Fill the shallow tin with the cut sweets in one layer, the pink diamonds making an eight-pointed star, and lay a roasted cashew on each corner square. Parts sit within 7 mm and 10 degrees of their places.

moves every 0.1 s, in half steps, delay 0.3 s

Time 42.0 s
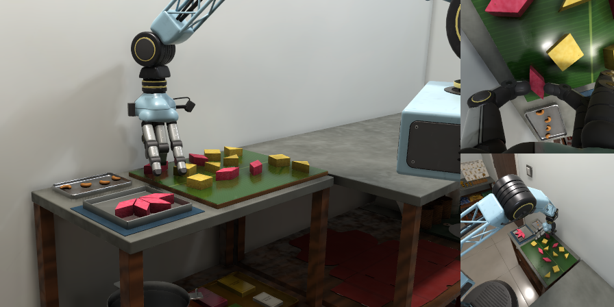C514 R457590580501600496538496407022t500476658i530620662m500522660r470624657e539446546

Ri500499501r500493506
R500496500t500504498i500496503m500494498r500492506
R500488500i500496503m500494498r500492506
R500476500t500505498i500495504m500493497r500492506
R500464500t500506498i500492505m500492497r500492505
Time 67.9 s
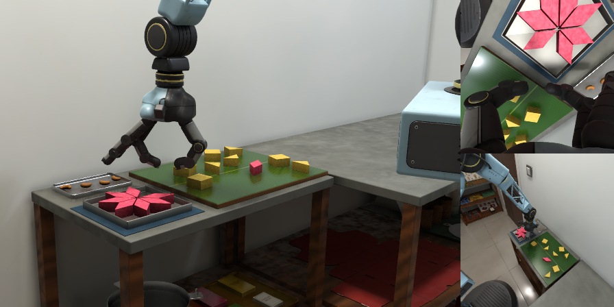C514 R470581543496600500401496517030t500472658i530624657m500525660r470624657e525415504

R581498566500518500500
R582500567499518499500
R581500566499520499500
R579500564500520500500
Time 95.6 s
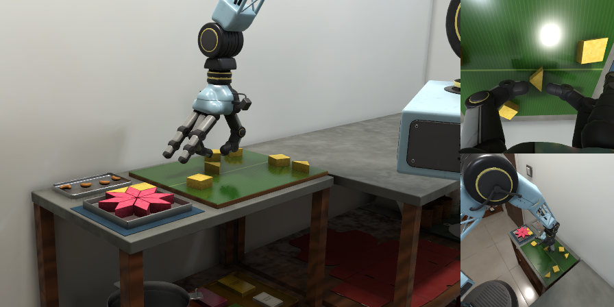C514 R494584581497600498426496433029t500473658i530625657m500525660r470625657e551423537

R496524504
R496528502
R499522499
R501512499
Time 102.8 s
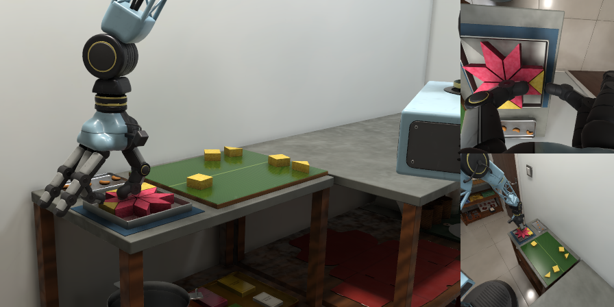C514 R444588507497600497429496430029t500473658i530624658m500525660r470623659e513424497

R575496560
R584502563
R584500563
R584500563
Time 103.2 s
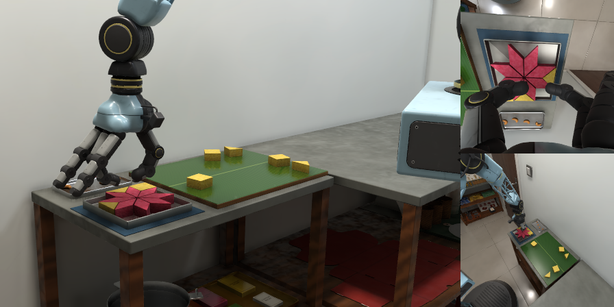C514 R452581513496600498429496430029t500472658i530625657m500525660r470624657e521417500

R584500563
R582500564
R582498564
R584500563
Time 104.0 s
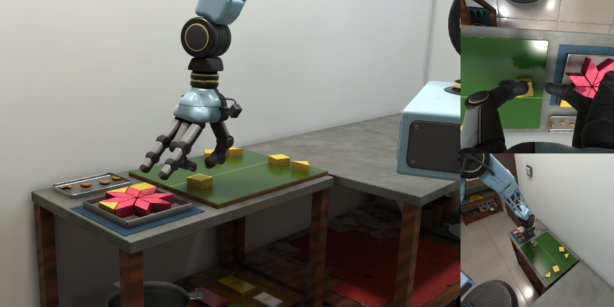C514 R489581541496600497429496430029t500472658i530623658m500525660r470625657e543411518

R584500563
R581500563
R582500564500500500500
R584500563
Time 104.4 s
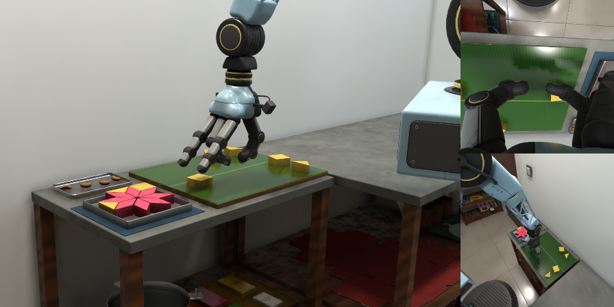C514 R507581555497600497429496430029t500472658i530623658m500525660r470625657e555410526

R584500563
R582500564
R581500563
R579502561e549508520
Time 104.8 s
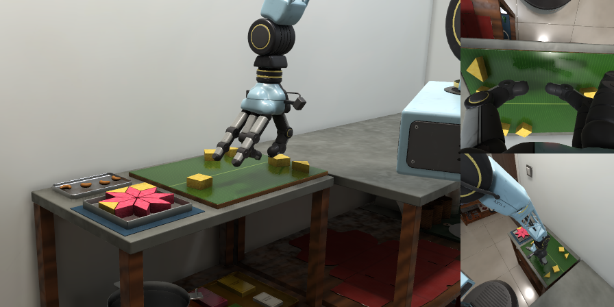C514 R525581569497600497429496430029t500472658i530623658m500525660r470625657e569410534

R568508551e536510520
R548516536e525516523
R528516523e512514516
R512510508e502508507
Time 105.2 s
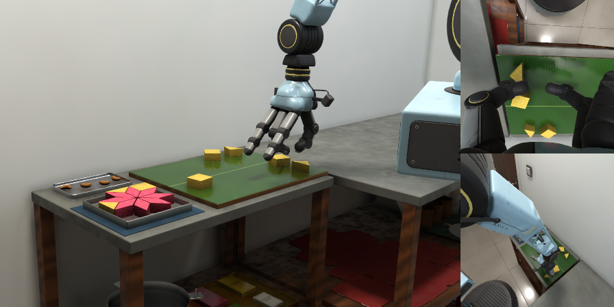C514 R543581583497600497429496430029t500472658i530623658m500525660r470625657e582412540

Re497502500
hold
hold
R497512503
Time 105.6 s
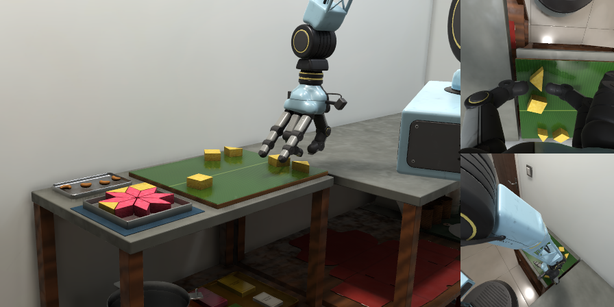C514 R550584589497600497429496430029t500472658i530623658m500525660r470625657e586414543

R496524504
R496526504
R499520501
R500512500
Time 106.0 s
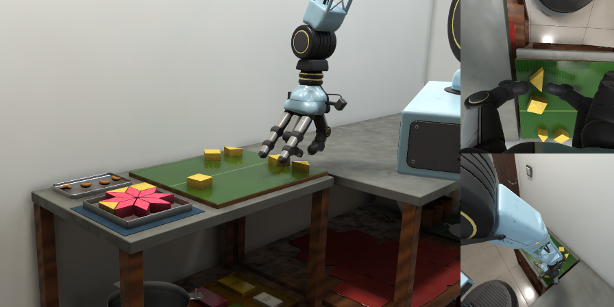C514 R550585589497600498428496430029t500472658i530623658m500525660r470625657e586415544

hold
hold
hold
hold
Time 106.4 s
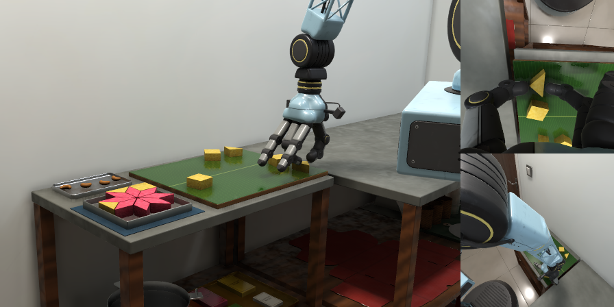C514 R550590589497600497428496430029t500472658i530623658m500525660r470625657e584418546

Rt500502500m500498500
Rt500505500m500495500
Rt500505500
Rt500504500m500495500
Rt500503500m500495500
Rt500499499i500501499m500497498r500499500
Rt500501498i500499501m500495497r500496503
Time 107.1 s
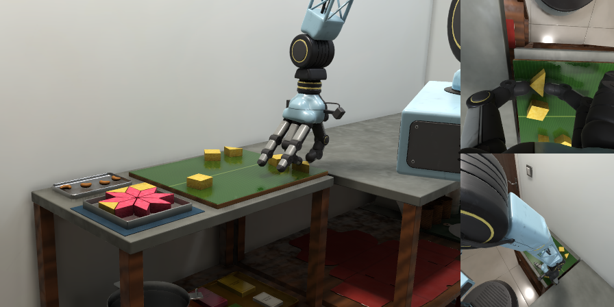C514 R550590590497600498428496430023t500476658i530623658m500521660r470625657e584418546

Ri500496503r500493506
Rt500504498i500494505m500494498r500493505
R500492500t500505498i500493506r500492506
R500484500i500492506m500493497r500492506
R500470500t500506498i500492506m500492496r500492505
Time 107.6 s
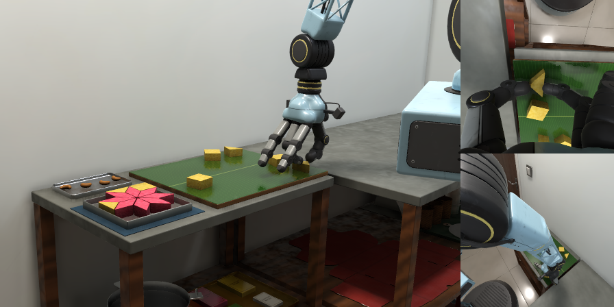C514 R550590590497600498428496430021t500475658i530622660m500519660r470621659e584418546

R498460496i500493505r500492505
R488458486500494500500i500492505m500491496r500492505
R473466473500484500500r500492505
R450480451500472500500i500495503r500492504
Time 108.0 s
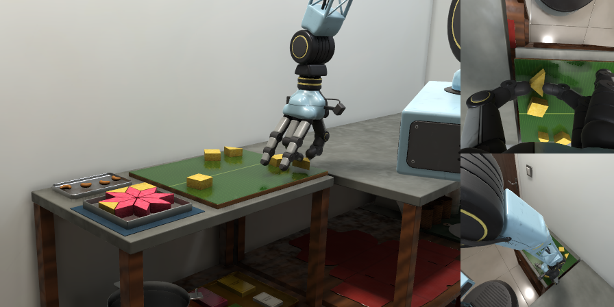C514 R549586590497600498428496430021t500476658i530613667m500520660r470612667e585416544

R433494434500464500500i500495503r500492504
R426500424500460500500i500495503r500493504
R421500423499458499500
R421500420499458499500
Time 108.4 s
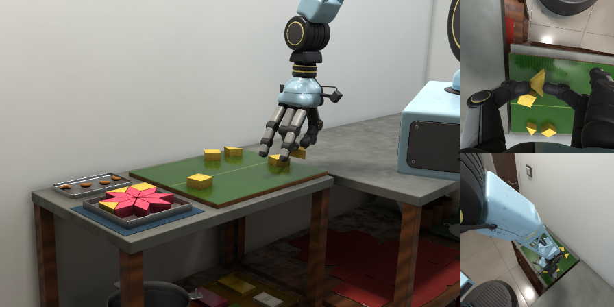C514 R543579584497600498437496422020t500476658i530605671m500520660r470602672e584410539

R421500423499458501500
R423500422499458501500
R423500422500458500500
R420500422500458500500
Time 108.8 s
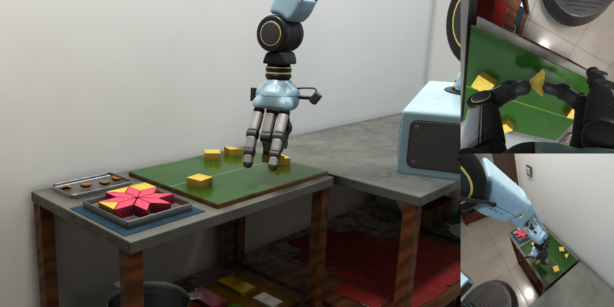C514 R527579567499600497464497407020t500476658i530601674m500520660r470596676e574409534

R421500423497458500500
R423500422497458500500
R421500423500458500500
R420498422501458501500
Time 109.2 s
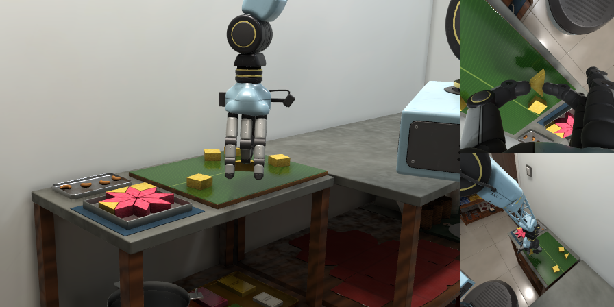C514 R509579549500600497496497400020t500476658i530601674m500520660r470595676e563409530

R421500423499458501500
R423500422499456501500
R423502422500458500500
R423506424500460500500
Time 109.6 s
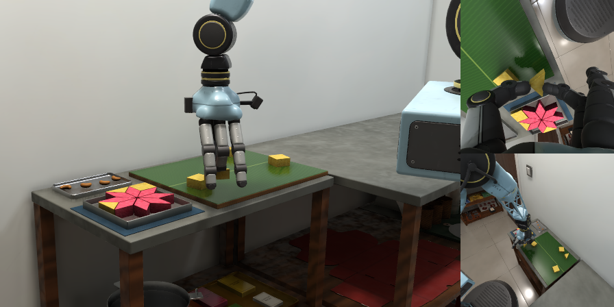C514 R492579532501600497528497404020t500476658i530601674m500520660r470595676e552411525

R429514430500462500500
R444520446499470501500
R463522461499480501500
R484514482500490503500
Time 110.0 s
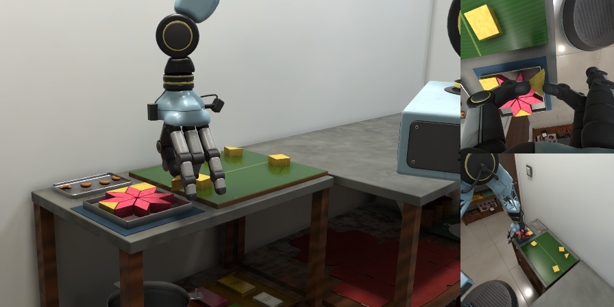C514 R475580515502600497557496418020t500476658i530601674m500520660r470595676e540415522

R496504496
hold
R500498500500500500500
R500500500
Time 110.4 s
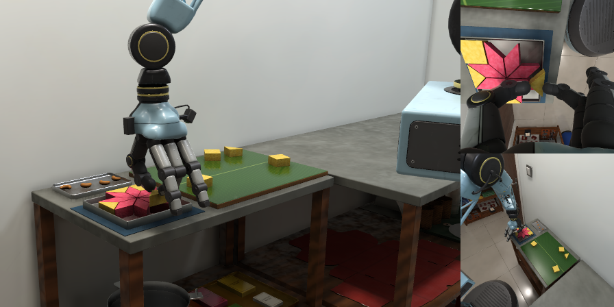C514 R467584506502600497570496428020t500476658i530601674m500519660r470595676e532420520

hold
R501506501
R499512501
R497512503
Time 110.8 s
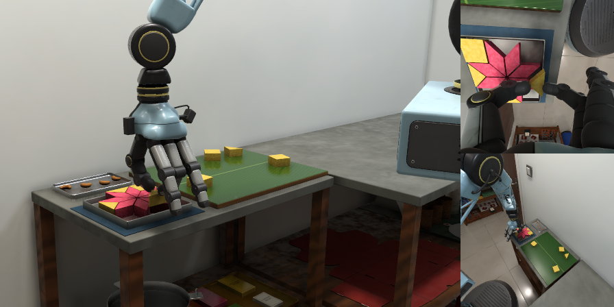C514 R466584506502600497570497429020t500476658i530601674m500519660r470595676e532420520

R496510504
R496510504
R496510504
R499512501
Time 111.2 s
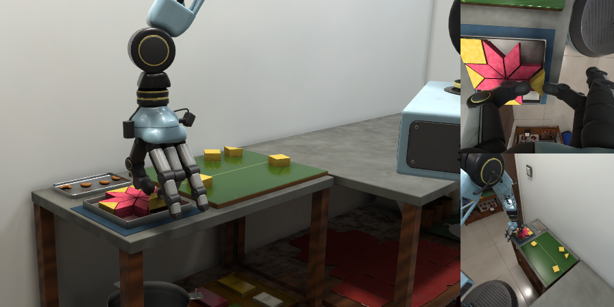C514 R466586506502600497570497429020t500476658i530601674m500519660r470595676e531422520

R500514500
R501512499
R503506497
R503502497
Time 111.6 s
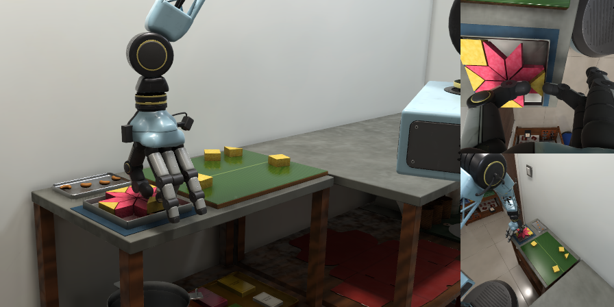C514 R465588507502600497570497429020t500476658i530601674m500519660r470595676e530424521

hold
hold
Rt500503498m500496498
Rt500501500m500499500
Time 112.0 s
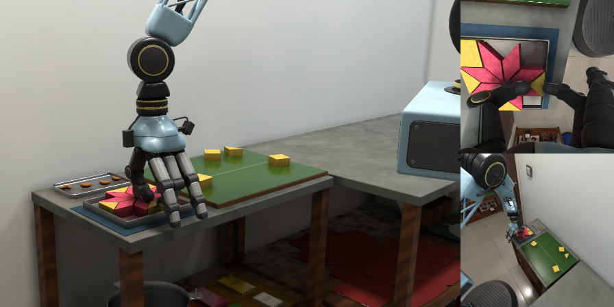C514 R466590507502600497570497429020t500476658i530601674m500519660r470595676e529425521

Rt500499500m500501500
hold
Rt500498500m500502500
Rt500496500i500509495m500505500r500511494
Rt500493500i500514491m500508500r500517491
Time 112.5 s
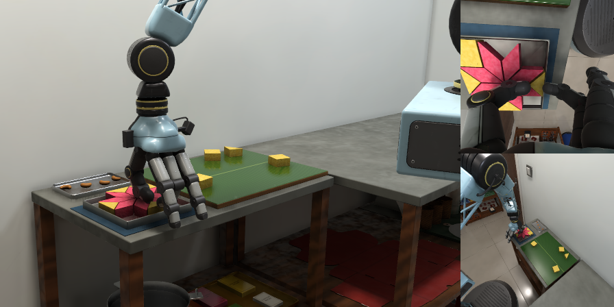C514 R466590507502600497570497429021t500476658i530601674m500520661r470595676e529425521

Rt500491500i500517488m500510500r500521487
Rt500494500r500516489
Ri500509493r500511492
Ri500506495r500509493
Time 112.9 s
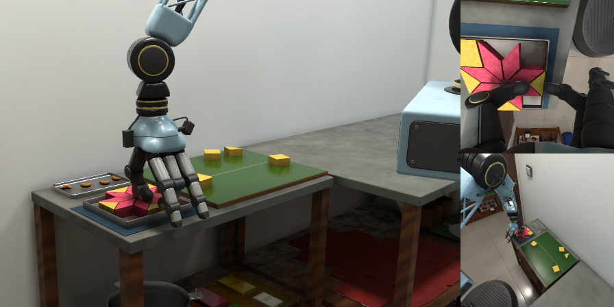C514 R466590507502600497570497429028t500473658i530608670m500524661r470604672e529424521

Ri500505496m500500499r500506495
Ri500505496
Rr500501499
R500498500i500505496r500502498
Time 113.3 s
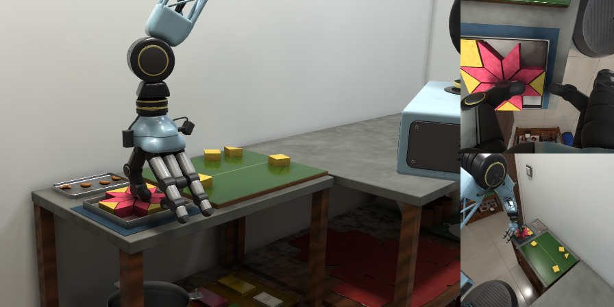C514 R466590507502600497570497429041t500467658i530617664m500531661r470621660e529424521

Ri500504496
R500490500i500503497
R500478500i500504497
R503466508500502500500i500505496r500503497
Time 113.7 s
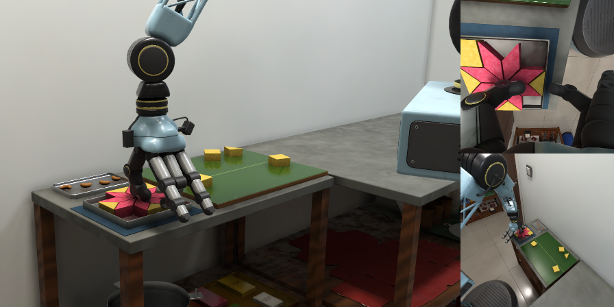C514 R466590507502600497570497429041t500466658i530621660m500531660r470623659e529424521

R507460525500506500500i500504496
R514468550500510500500i500501499
R518484576500514500500
R523498591499518499500i500503497
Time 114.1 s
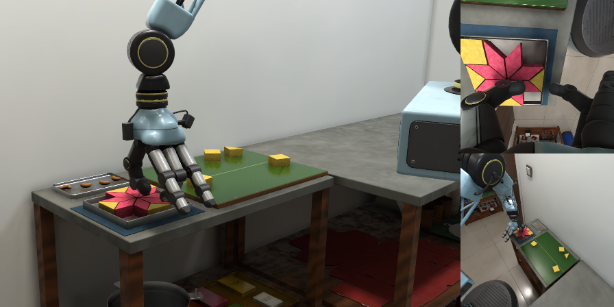C514 R466585507502600498570497428041t500466658i530624658m500531660r470623659e531422521

R524502598499520499500i500503497
R523500599500520500500
R524498598500522500500
R525500601500522500500
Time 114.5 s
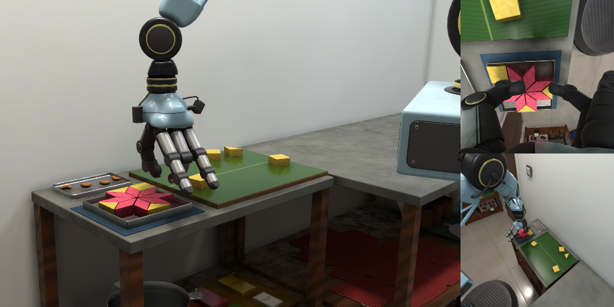C514 R470581522502600497562496422041t500466658i530623659m500531660r470622659e540420527

R525500601501520501500
R526500599501520501500
R524500598501520499500
R523500599501520499500
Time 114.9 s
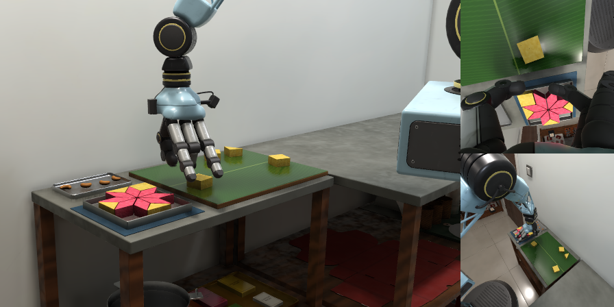C514 R475581544501600496548496413041t500466658i530623659m500531660r470622659e548423535

R523500599500520500500
R523500599501520501500
R525500601501520501500
R523500599503520500500
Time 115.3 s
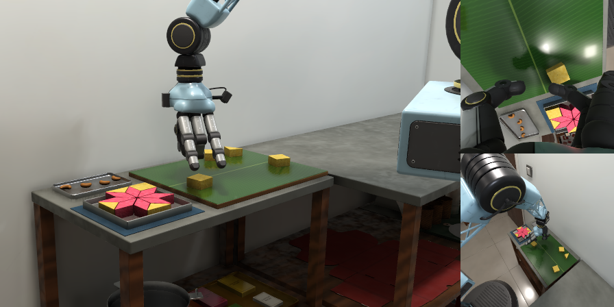C514 R480581566501600496535496406041t500466658i530622659m500531660r470622659e554427543

R523500599501520499500
R524500598500516500500
R523502597501512501500
R521508581503508500500
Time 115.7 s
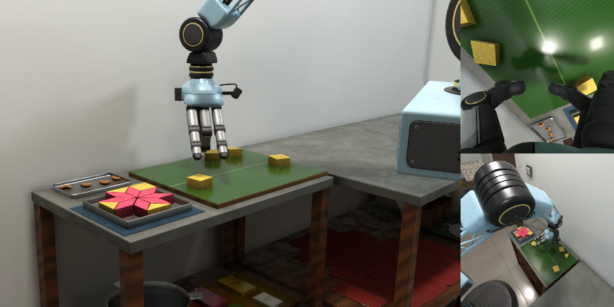C514 R485581588500600496520496402041t500466658i530622659m500531660r470622659e560433550

R513516557
R507518534
hold
hold
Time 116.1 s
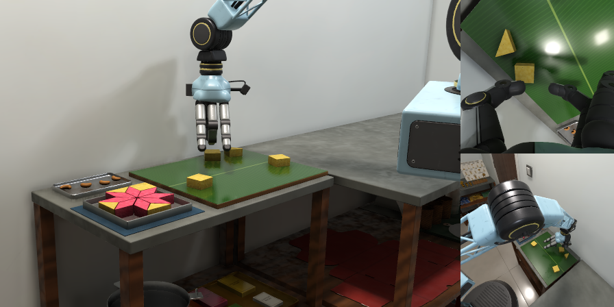C514 R490582608500600496510496401041t500466658i530622659m500531660r470622659e563441556

hold
hold
R499512504
R497524506499500501500
